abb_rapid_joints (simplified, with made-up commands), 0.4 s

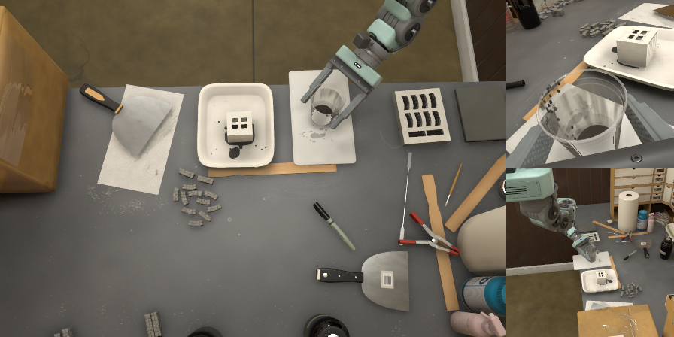R joints -51 26 -22 -10 -39 -33 -20, 351 331 56, 60 -63 -50, -72 -69 0, 81. Torso joints 524. Camera 746 178 981, -27 -1 -96, 1 100 -1
MoveAbsJ [-51.0,25.6,-22.2,-9.6,-38.6,-32.9,-19.6], v10, fine, tool0;
g_MoveTo 80.9;
Set_torso [523.5];

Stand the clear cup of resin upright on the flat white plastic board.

MoveAbsJ [-51.6,25.4,-22.2,-8.9,-38.7,-33.6,-20.3], v30, fine, tool0;
g_MoveTo 110.0;
